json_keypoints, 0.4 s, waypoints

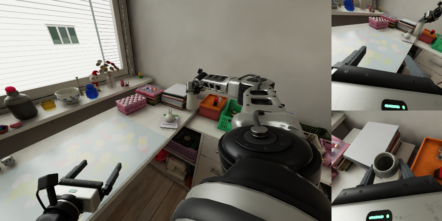R 403 -822 154, 48 -63 -61, -79 -61 0, 61. L 412 -157 110, 49 -85 -21, -87 -50 0, 110. Camera 92 -74 473, 50 -70 -51, -82 -58 0
{"right": {"points": [345.6, -746.6, 228.1, 435.3, -797.0, 154.4, 371.2, -846.4, 154.6]}, "left": {"points": [353.0, -55.4, 135.7, 355.8, -189.4, 110.4, 467.9, -124.4, 110.5]}}

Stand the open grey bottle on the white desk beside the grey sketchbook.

{"right": {"points": [347.2, -747.9, 202.5, 445.5, -792.3, 128.5, 362.5, -854.8, 128.8]}, "left": {"points": [353.1, -55.2, 135.3, 355.9, -189.2, 110.4, 468.0, -124.3, 110.5]}}
